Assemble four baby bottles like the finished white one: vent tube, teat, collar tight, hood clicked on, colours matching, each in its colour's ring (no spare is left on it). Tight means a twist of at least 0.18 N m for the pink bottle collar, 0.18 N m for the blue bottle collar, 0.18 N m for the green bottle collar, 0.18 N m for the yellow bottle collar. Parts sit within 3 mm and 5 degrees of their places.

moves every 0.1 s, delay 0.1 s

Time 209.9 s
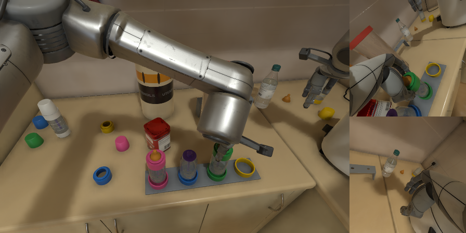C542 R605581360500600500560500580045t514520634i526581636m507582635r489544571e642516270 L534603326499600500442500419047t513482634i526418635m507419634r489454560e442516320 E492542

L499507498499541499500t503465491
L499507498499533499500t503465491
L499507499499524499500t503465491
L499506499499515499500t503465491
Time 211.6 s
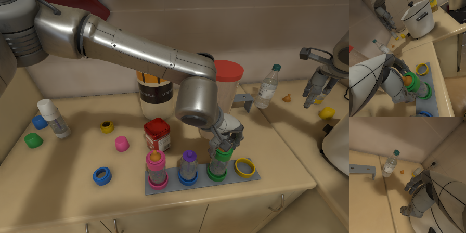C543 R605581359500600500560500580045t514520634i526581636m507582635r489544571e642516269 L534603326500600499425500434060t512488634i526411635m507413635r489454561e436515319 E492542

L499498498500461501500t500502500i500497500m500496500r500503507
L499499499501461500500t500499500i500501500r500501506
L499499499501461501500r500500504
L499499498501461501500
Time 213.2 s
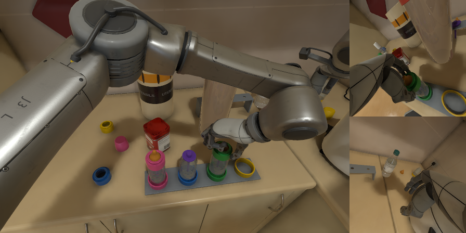C543 R605581359500600500560500580045t514520634i526581636m507582635r489544571e641516269 L534602325500600500580500440052t513484634i526416635m507416635r489457571e474524316 E492542

Li500499500m500504500
L499501499500501500500m500504500
L499504500500504500500t500494500i500503500m500501500
L499506500500509500500t501480498i499510499m500507498r500499498
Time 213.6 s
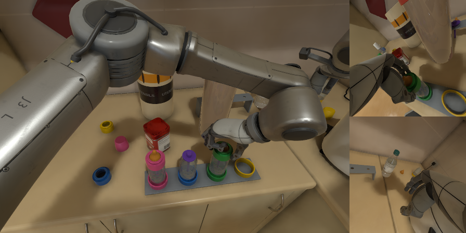C543 R605581359500600500560500580045t514520634i526581636m507582635r489544571e641516269 L534603325500600500578500437052t513486634i526416635m507419635r489457571e474524316 E492542

L499506499500514500500t503468493i499515497m500512496r500500497e497495500
L499504499500521500500t503465492i498516497m500515496r500500497e493491500
L500504500500530500500t503465491i498517496m500516495r500500497
L500504500500539500500t503466492r500500497
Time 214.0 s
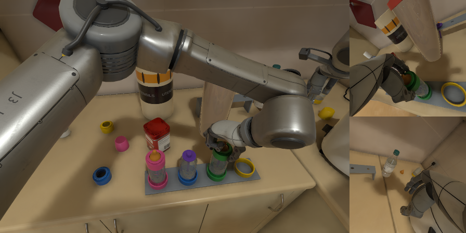C542 R605581360500600500560500580045t514520634i526581636m507582635r489544571e641516270 L534604326500600500554500416047t513482634i526418635m507420634r489456568e470520317 E492542

L500504500500547499500t503466492r500500497
L500504500500552499500t503465491i498517497r500500497
L500504499500554500500t503465491m499515496r500499497
L500504498500554500500t503465491r500499497
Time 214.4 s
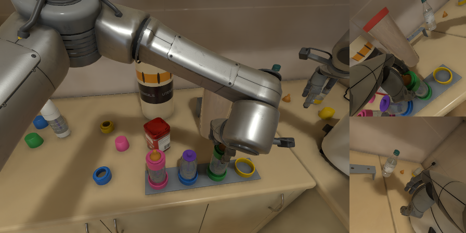C543 R605581360500600500560500580045t514520634i526581636m507582635r489544571e642516270 L534604326499600500482500402047t513483634i526418635m506420634r489456564e453516319 E492542

L499504498500554499500t502465491r500499497
L499504498499550499500t502466491r500499498
L499504498499543499500t502466491m501516496
L499504498499535499500t502466491r500498499
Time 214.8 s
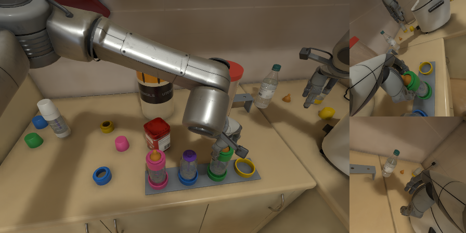C543 R605581359500600500560500580045t514520634i526581636m507582635r489544571e642516269 L535604326499600500420499440047t513482634i525418635m506420634r489455561e435519321 E492542

L499504498499526499500t502466491
L499504498499516499500t502466492
Lt502466491
Lt502466491
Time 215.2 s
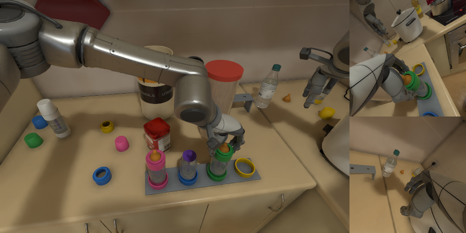C543 R605581359500600500560500580045t514520634i526581636m507582635r489544571e642516269 L535604326500600500407500463047t513482634i526418635m507420634r489453560e430524321 E492542

L499504498500500500500t502466491
Lt501466491
Lt501466491
L498503498t500482497i499509499m500508498
L498500498t500501500i500501500m500501500
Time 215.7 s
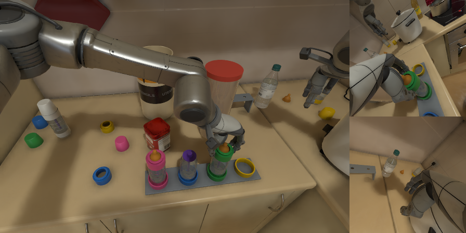C543 R605581359500600500560500580045t514520634i526581636m507582635r489544571e642516269 L535604326500600501407500463047t513482634i526418635m507420634r489453560e430524322 E492542

L499499498i500499500m500499500
hold
L499499498500493500500t500499500i500499500m500499500
L498498498500481500500t500500499i500499500m500499500
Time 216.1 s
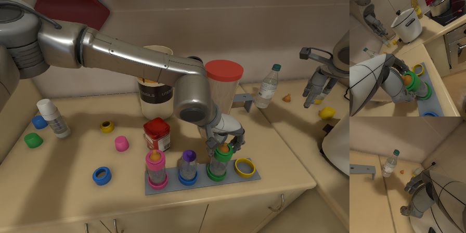C543 R605581359500600500560500580045t514520634i526581636m507582635r489544571e642516269 L535604326500600500409500459052t513485634i526416635m506418635r489453560e431522321 E492542

L499497498500468500500t499504500i500495500m500495500
L500495498500457500500t499507500i499490500m500490500r500502505
L500495499500451500500t499505500i500493500
L499497499501449501500t500502500i500498500m500496500r500501506
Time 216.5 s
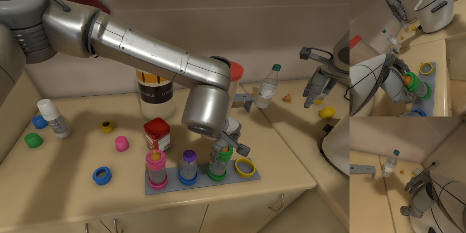C543 R605581359500600500560500580045t514520634i526581636m507582635r489544571e642516269 L534603326501600499448499415066t512490634i525407635m506409635r489455564e443514319 E492542

L499499499501448501500t500499500r500501506e553492492
L499499499501448501500r500501505
L499499498501449502500r500501504
L499499498501449502500r500501502
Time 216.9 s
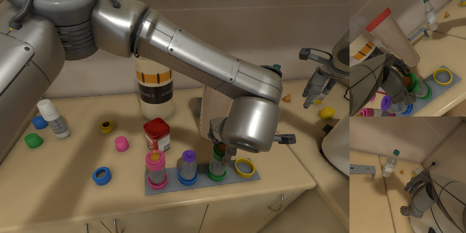C543 R605581359500600500560500580045t514520634i526581636m507582635r489544571e641516269 L534603326501600499524499403065t512490634i526409635m506409635r489456570e463514316 E492542

L499499498501448501500e535526498
L499500498500448501500e525546505
L499501498500454501500t501496500i500504500m500503500e518549506
L498501498500462501500t501494501i500505500m500505501e515540503
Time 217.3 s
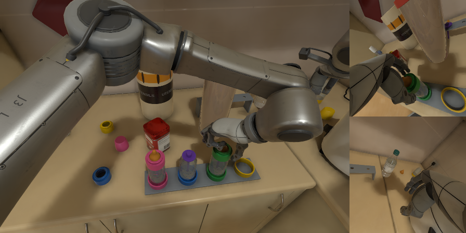C543 R605581359500600500560500580045t514520634i526581636m507582635r489544571e641516269 L534602326501600500584500445063t512489634i526409635m506410635r489457571e474529317 E492542

L499500498500475501500i500505500e509527501
L499499497500489500500t501495500i500505500m500505500
Li500505500m500505500
Lt501496500i500505500m500505500
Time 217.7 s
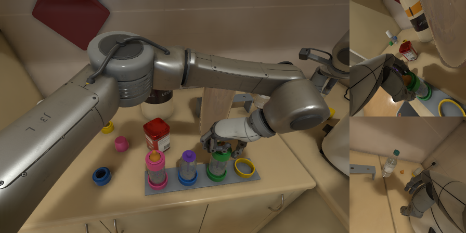C543 R605581359500600500560500580045t514520634i526581636m507582635r489544571e641516269 L534603325500600500594500466052t513483634i526416635m506416635r489457571e475536317 E492542

Lt500499500i500501500m501500500
Lt501486498i499505499m500505498r500500498
L499501499500501500500t502473494i499511498m500511496r500500497
L499505499500504500500t503465491i498516497m499516495r500500497
L499508499500508500500t503467491i498516497r500500497
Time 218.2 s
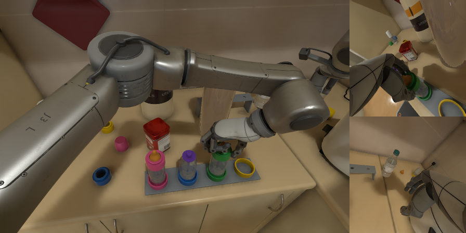C543 R605581359500600500560500580045t514520634i526581636m507582635r489544571e641516269 L534603325500600500594500465048t513481634i526417635m507417635r489457569e475536317 E492542

L499509499500513500500t503465491i498518497m500516496r500500497e501491498
L499509500500520500500t503465491r500500497e500482497
L499509500500529500500t503465491r500500497e496473496
L499509501500538500500t503465490r500499497e491466495
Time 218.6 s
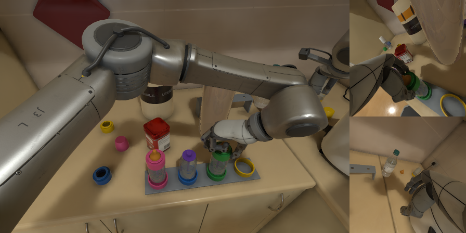C542 R605581360500600500560500580045t514520634i526581636m507582635r489544571e641516270 L534604326500600501582500443047t513481634i526418635m507418634r489457565e474526317 E492542

L499509500499545500500t503465490r500499497e484471497
L499509500499549500500t503465491r500499497
L499508500499550500500t503465491r500499498
L499508500499551500500t503465491
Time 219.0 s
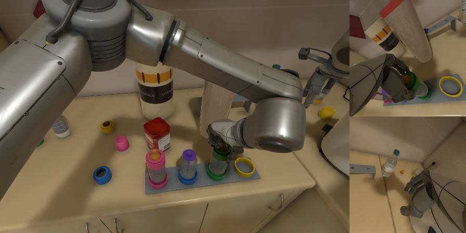C542 R605581360500600500560500580045t514520634i526581636m507582635r489544571e641516271 L534604327500600500527500404047t513482634i526418635m507418634r489455562e463515317 E492542

L499509499500551500500t503465491r500498499
L499509498500551500500t503465491
L499509498499550500500t503465491
L499508499499547499500t503465491
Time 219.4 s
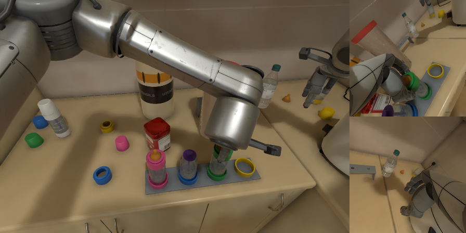C542 R605581360500600500560500580045t514520634i526581636m507582635r489544571e642516270 L535604326499600501453500412047t513482634i526418635m507419634r489453560e444515320 E492542

L498509498499542499500t503465491
L498509498499533500500t503465491
L499508499499524500500t503465491e486514504
L499508499499515499500t503465491e491513504
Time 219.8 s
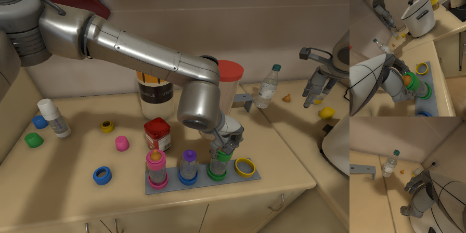C543 R606581360500600500560500580045t514520634i526581636m507582635r489544571e642516270 L535604326499600501413500451047t513482634i526418635m507419634r489453560e434518320 E492542

Lt503465491
L498508499499502500500t503465491
Lt503465491
Lt503465491
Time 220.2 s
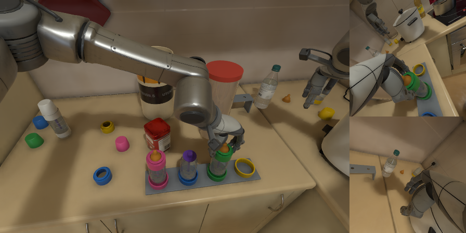C543 R606581360500600500560500580045t514520634i526581636m507582635r489544571e642516270 L535604326500600500409500459047t513482634i526418635m507419634r489453560e432520321 E492542

Lt503465491
L498506499t501482497i499509499m500508499
L498501499t500499500i500501500m500501500
L499499498t500501500i500499500m500499500
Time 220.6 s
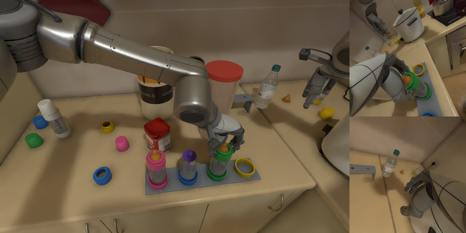C543 R605581360500600500560500580045t514520634i526581636m507582635r489544571e642516270 L535604326500600500409500459049t513483634i526418635m507418634r489453560e432520321 E492542

L499499498
L498499498500493500500t500499500i500499500m500499500
L498499498500482500500t500500499i500499500m500499500
L499498498500471500500t499504500i500495500m500495500
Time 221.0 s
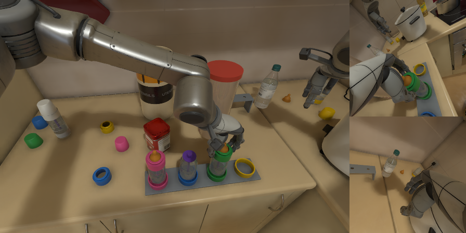C543 R605581359500600500560500580045t514520634i526581636m507582635r489544571e642516269 L534604325500600499415500448052t513484634i526416635m507416634r489453560e434516319 E492542

L500498498501461501500t499508500i500491500m500490501r500502505
L500498499501454501500t499506500i500493500r500503507
L500498499501452500500t500502500i500497500m500497500r500503507
L499499499501453501500m500501500r500501506
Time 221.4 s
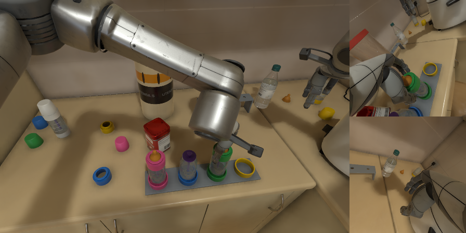C543 R605581359500600500560500580045t514520634i526581636m507582635r489544571e642516269 L534603326501600499464500407067t512491634i526408635m507407635r489456567e449511317 E492542

L498500498501453501500i500501500
L499500498501452501500r500500503
L499500498500452501500t500499500
L499500497500453501500e535522497
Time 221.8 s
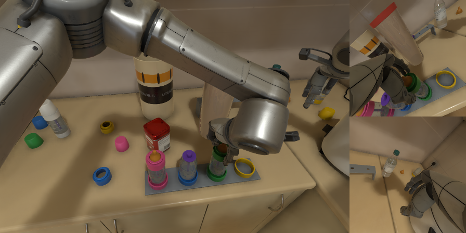C543 R605581359500600500560500580045t514520634i526581636m507582635r489544571e641516269 L534603326501600500535500406065t512490634i526409635m507409635r489457571e467513315 E492542

L499499497500453501500e525540505
L499500498500457501500t501496500i500504500m500503500e516547508
L499501498500465501500t501495500i500505500m500505500e513540505
L499500498500477501500t501495500i500505500m500505500e509530503
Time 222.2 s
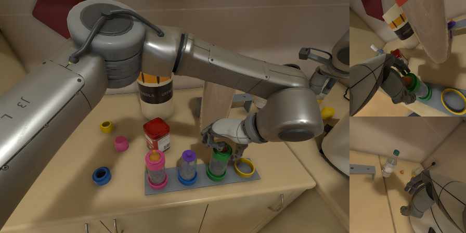C543 R605581359500600500560500580045t514520634i526581636m507582635r489544571e641516269 L534603326500600500583500445059t512487634i526412635m507411635r489457571e474529317 E492542

L499499497500490500500t501495500i500505500m500505500
Li500505500m500505500
L499500498t501496500i500505500m500505500
L499500499t500501500i500499500m500505500
